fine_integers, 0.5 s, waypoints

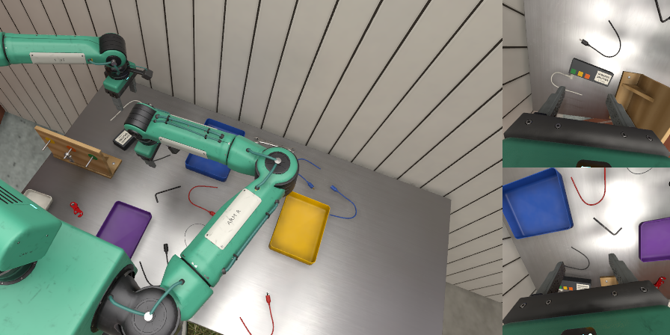R 502 7 1037, 16 -3 -99, -99 -4 -16, 80. L 630 197 1047, 0 0 -100, -100 -3 0, 75. Base. Camera 54 -354 2016, 47 7 -88, 38 -92 13
50196,720,103720,-21968,21067,-2032,8000,63002,19675,104728,22539,-21851,21,7500,0,0,0

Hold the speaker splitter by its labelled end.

52587,10296,97707,-27603,13036,-3346,8000,66450,21075,98824,28344,-13512,63,7500,23,4,2
